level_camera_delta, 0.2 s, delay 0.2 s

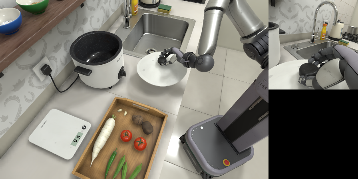R 128 553 582, -71 69 14, -3 -22 97, 33, tips 14 16 104, 18 60 105, 2 64 107, -11 58 102. Camera 1556, -1 80 59, 100 1 0

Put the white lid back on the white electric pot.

R500455500500500500485t503532489i499487497m502482494r501496499
